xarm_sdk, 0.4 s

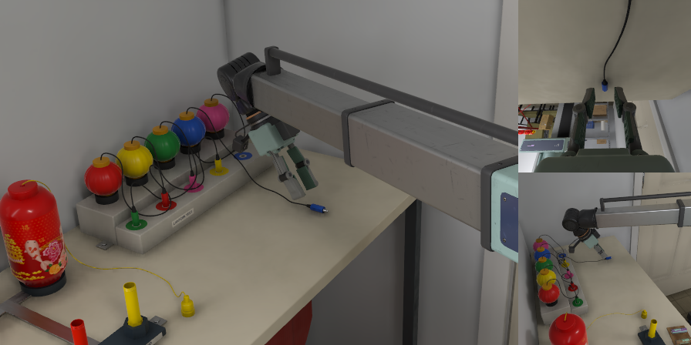R 818 -464 46, -53 0 -85, 0 -100 0, 33. Camera 93 625 733, 54 -71 -45, -81 -58 -6
arm.set_servo_cartesian([818.1, -463.6, 45.8, 179.9, 32.0, 0.0])
arm.set_gripper_position(289)

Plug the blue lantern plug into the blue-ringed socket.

arm.set_servo_cartesian([804.1, -464.0, 31.2, 180.1, 33.1, 0.4])
arm.set_gripper_position(258)
